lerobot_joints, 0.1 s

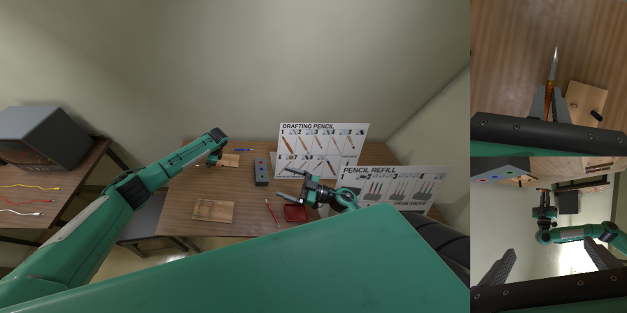R joints -36 28 17 122 -64 49 -92, 386 -286 190, 63 77 -8, -77 63 -10, 110. L joints 56 2 -75 65 41 -99 -46, 628 -2 69, 8 29 -95, 97 -25 0, 12. Torso joints 741. Camera 127 -20 746, 60 -15 -78, -24 -97 0
{"right_j1.pos": -35.7, "right_j2.pos": 28.5, "right_j3.pos": 17.0, "right_j4.pos": 121.8, "right_j5.pos": -63.6, "right_j6.pos": 48.8, "right_j7.pos": -91.6, "right_grip.pos": 100, "left_j1.pos": 56.1, "left_j2.pos": 2.3, "left_j3.pos": -74.7, "left_j4.pos": 64.9, "left_j5.pos": 41.0, "left_j6.pos": -98.7, "left_j7.pos": -46.2, "left_grip.pos": 11, "t1.pos": 740.9}

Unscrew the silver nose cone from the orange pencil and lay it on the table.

{"right_j1.pos": -35.7, "right_j2.pos": 28.5, "right_j3.pos": 17.0, "right_j4.pos": 121.8, "right_j5.pos": -63.6, "right_j6.pos": 48.8, "right_j7.pos": -91.6, "right_grip.pos": 100, "left_j1.pos": 56.1, "left_j2.pos": 2.2, "left_j3.pos": -74.7, "left_j4.pos": 64.8, "left_j5.pos": 41.0, "left_j6.pos": -98.7, "left_j7.pos": -46.2, "left_grip.pos": 0, "t1.pos": 741.0}
